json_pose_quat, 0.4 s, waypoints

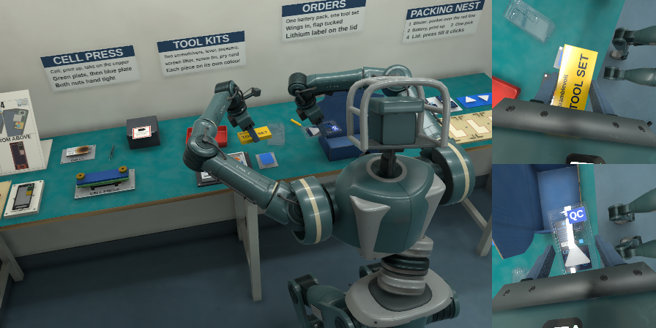R 462 -19 153, -1 -41 -91, -100 0 0, 72. L 510 211 153, 0 -40 -92, -100 0 -1, 54. Base. Camera -724 577 1119, 73 -20 -65, -30 -95 -5
{"right": {"position": [0.462, -0.019, 0.153], "rotation": [0.152, 0.690, -0.692, 0.148], "gripper": 0.072}, "left": {"position": [0.510, 0.211, 0.153], "rotation": [0.141, 0.691, -0.694, 0.145], "gripper": 0.054}, "base": [0.000, 0.000, 0.000]}

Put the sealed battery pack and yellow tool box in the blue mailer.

{"right": {"position": [0.462, -0.018, 0.153], "gripper": 0.069}, "left": {"gripper": 0.051}, "base": [-0.023, -0.052, -0.052]}
